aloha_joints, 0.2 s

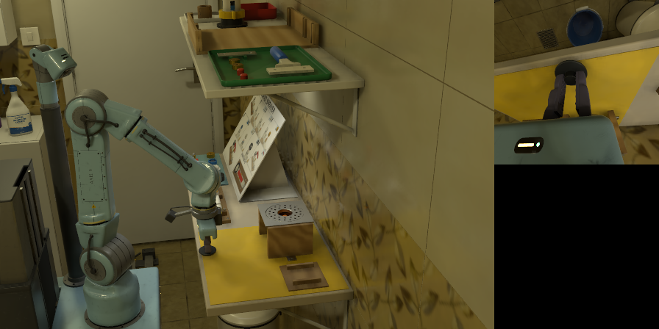R joints 29 -6 23 137 -12 56 -25, 327 -23 23, 1 0 -100, -2 100 0, 16. Torso joints 385. Camera 248 -1405 839, 13 91 -39, 99 -15 -3
[0.515, -0.104, 0.398, 2.392, -0.207, 0.980, -0.440, 0.23, 0.385]

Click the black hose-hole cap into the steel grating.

[0.513, -0.126, 0.388, 2.364, -0.217, 1.040, -0.469, 0.00, 0.385]
